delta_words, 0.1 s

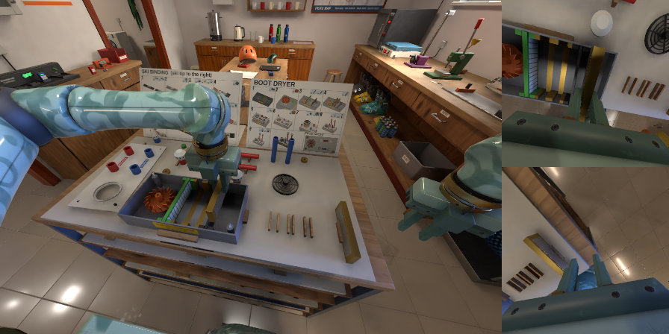R 359 355 169, 0 100 0, 82 0 -57, 28. L -80 341 278, 1 100 0, 98 -1 -18, 15. Base. Camera 494, 0 70 72, 100 0 0

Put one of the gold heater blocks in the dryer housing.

R right 0 tipaway 0 L left 51 down 7 away 8 tipaway 0 close 15 B500500500
